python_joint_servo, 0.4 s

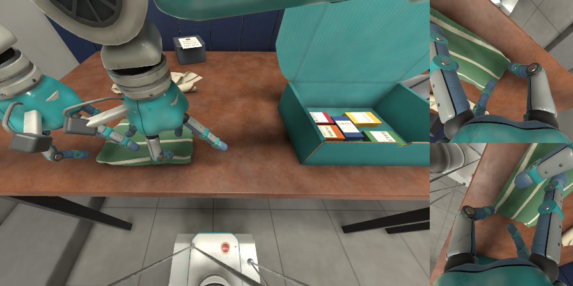R joints 72 3 -81 89 64 -87 111, 322 79 70, 9 -1 -100, 98 -19 9, 35, tips 0 -24 123, 90 0 114, 0 24 123, -95 0 110. L joints 56 62 -80 130 -120 77 -107, 322 239 69, 8 0 -100, -98 18 -8, 34, tips 0 24 123, 96 0 108, 0 -24 123, -94 0 111. Torso joints 500. Base. Head 0 52. Camera 151 0 287, 61 0 -79, 0 -100 0
right.servo_j([1.262, 0.059, -1.419, 1.562, 1.110, -1.514, 1.937])
right.gripper.move(0.035)
right.move_thumb(0.000, -0.024, 0.123)
right.move_index(0.090, 0.000, 0.114)
right.move_middle(0.000, 0.024, 0.123)
right.move_ring(-0.095, 0.000, 0.110)
left.servo_j([0.975, 1.087, -1.390, 2.278, -2.098, 1.337, -1.872])
left.gripper.move(0.034)
left.move_thumb(0.000, 0.024, 0.123)
left.move_index(0.096, 0.000, 0.108)
left.move_middle(0.000, -0.024, 0.123)
left.move_ring(-0.094, 0.000, 0.111)
torso.move(0.500)
base.move(0.000, 0.000, 0.000)
head.move(0.001, 0.908)

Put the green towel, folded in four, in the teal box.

right.servo_j([1.254, 0.041, -1.428, 1.527, 1.097, -1.497, 1.926])
right.move_index(0.094, 0.000, 0.110)
right.move_ring(-0.097, 0.000, 0.108)
left.servo_j([0.964, 1.080, -1.398, 2.277, -2.117, 1.335, -1.869])
left.move_ring(-0.097, 0.000, 0.107)
